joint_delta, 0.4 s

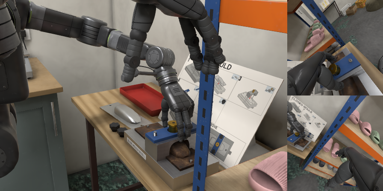R joints 102 109 -62 137 -82 87 -149, 251 -390 407, 0 0 -100, 100 0 0, 96, tips 15 -12 123, 21 106 124, 4 106 125, -13 107 122, -28 104 102. L joints 71 17 -91 81 89 -47 -27, 450 -68 106, -1 0 -100, -10 99 0, 74, tips 15 -3 124, 23 -92 126, 6 -91 125, -10 -40 66, -21 -39 59. Torso joints 378. Base. Camera 62 -744 524, 37 85 -37, 92 -40 -1

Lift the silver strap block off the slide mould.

R500500500499500500500500 L498497485492503518494492t500493500i500508500m500505500r500500500l500500500 B500500500
